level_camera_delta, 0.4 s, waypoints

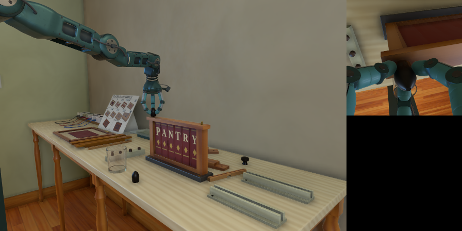R -100 126 1137, 1 97 -23, 7 -23 -97, 22, tips 0 -20 151, 17 10 151, -16 9 151. Base. Camera 364, 0 13 99, 100 2 0

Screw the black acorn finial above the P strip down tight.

R500499501499559500503t500499500i501501500m498501501 B500500500
